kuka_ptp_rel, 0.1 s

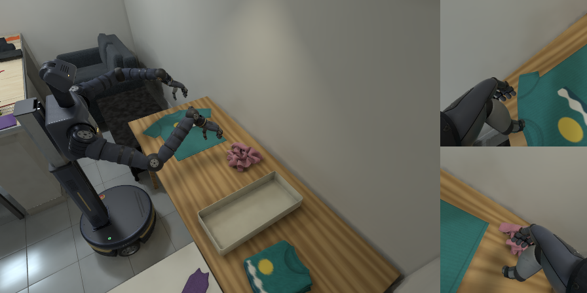R joints 61 27 -33 75 31 -85 26, 708 -263 956, 1 -1 -100, 99 -11 1, 57, tips 15 11 124, 21 83 125, 4 83 125, -12 83 122, -27 85 109. L joints 87 36 -80 82 58 -74 51, 683 191 980, 0 0 -100, -100 -6 0, 57, tips 15 -11 124, 21 -82 126, 4 -83 125, -12 -84 122, -27 -85 109. Torso joints 642. Base. Camera 265 -1228 1896, 33 64 -69, 89 -46 0

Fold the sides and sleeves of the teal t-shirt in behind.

R: PTP_REL {A1 0.50, A2 -1.86, A3 -0.48, A4 -2.76, A5 0.06, A6 1.97, A7 -1.13}
R: GRIP(57.3)
L: PTP_REL {A1 -0.88, A2 -0.30, A3 -0.01, A4 -2.30, A5 0.08, A6 1.33, A7 -1.29}
L: GRIP(56.9)
